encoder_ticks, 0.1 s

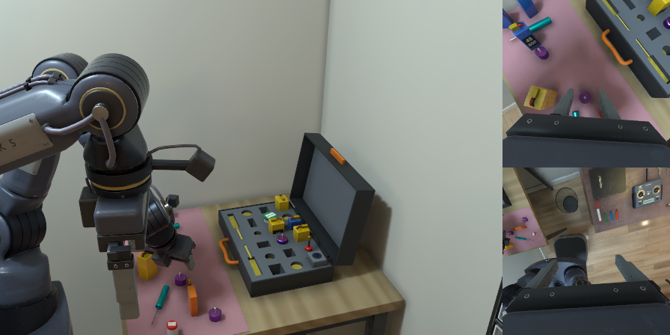R joints -81 16 -85 66 -5 111 -5, 366 -254 1255, 0 0 -100, 0 -100 0, 110. L joints -28 30 -21 127 -71 40 132, 399 260 864, 24 44 -87, 89 -46 1, 47. Torso joints 478. Base. Camera 444 -771 1669, 10 87 -47, 99 -12 0
1129,2228,1083,2799,1997,3313,1988,110,1734,2388,1804,3497,1245,2500,3545,47,478,0,0,2048

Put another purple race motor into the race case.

1127,2228,1083,2800,1996,3313,1989,110,1735,2393,1805,3495,1250,2502,3549,47,478,0,0,2048
